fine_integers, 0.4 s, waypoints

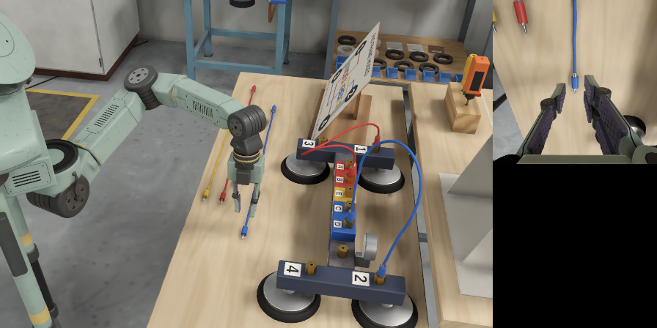R 650 -164 80, -4 -8 -100, 81 -59 2, 28. Base. Camera 208 -1067 1023, 34 70 -62, 90 -43 1
65027,-16386,8040,27498,14026,-1075,2754,0,0,0

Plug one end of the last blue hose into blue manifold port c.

64810,-16810,2060,27228,14332,-1076,2754,2,-3,1
